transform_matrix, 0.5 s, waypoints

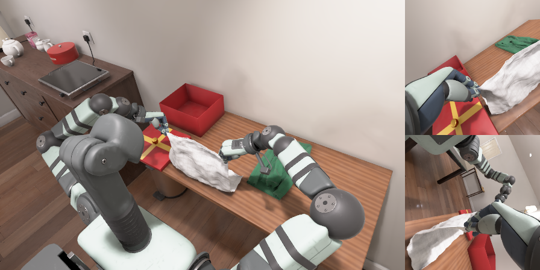R 436 11 195, 10 37 -93, -48 83 28, 0, tips 10 39 104, 18 41 105, 4 44 107, -10 38 103. L 434 292 198, -1 -38 -93, -100 4 -1, 0, tips 13 -38 104, 18 -43 106, 4 -38 105, -10 -38 103. Base. Camera -44 -335 863, 55 50 -67, 59 -80 -11
right matrix: -0.871 -0.481 0.101 0.436 -0.418 0.832 0.365 0.011 -0.260 0.276 -0.925 0.195; gripper: 0.000; thumb: 0.010 0.039 0.104; index: 0.018 0.041 0.105; middle: 0.004 0.044 0.107; ring: -0.010 0.038 0.103
left matrix: -0.042 -0.999 -0.008 0.434 -0.926 0.042 -0.375 0.292 0.375 -0.008 -0.927 0.198; gripper: 0.000; thumb: 0.013 -0.038 0.104; index: 0.018 -0.043 0.106; middle: 0.004 -0.038 0.105; ring: -0.010 -0.038 0.103
base: 0.000 0.000 0.000

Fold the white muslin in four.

right matrix: -0.871 -0.481 0.100 0.408 -0.418 0.832 0.365 0.010 -0.259 0.276 -0.925 0.165; thumb: 0.018 0.071 0.086; index: 0.016 0.022 0.095; middle: 0.004 0.029 0.100; ring: -0.010 0.039 0.102
left matrix: -0.052 -0.998 -0.017 0.404 -0.925 0.055 -0.377 0.292 0.377 -0.004 -0.926 0.168; thumb: 0.017 -0.067 0.087; index: 0.016 -0.024 0.096; middle: 0.004 -0.028 0.100
